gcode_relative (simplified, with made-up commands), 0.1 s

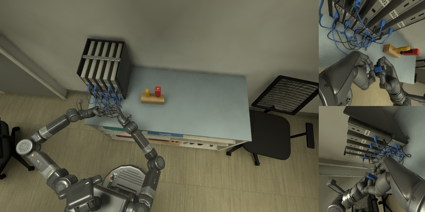R 552 235 220, -21 96 17, 88 26 -41, 12, tips 17 28 107, 17 66 108, 6 43 75, -10 40 66, -21 39 59. L 543 231 191, 15 -95 -27, -67 -30 68, 0, tips 15 -38 106, 21 -50 108, 7 -45 63, -10 -43 56, -22 -41 51. Base. Camera 295 -242 1354, 34 11 -93, 33 -95 1

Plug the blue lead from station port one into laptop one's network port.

T1 G91 G1 X0.2 Y-0.3 Z0.0 A0.0 B0.0 C0.0 S12.5
T2 G91 G1 X1.1 Y-2.6 Z-0.4
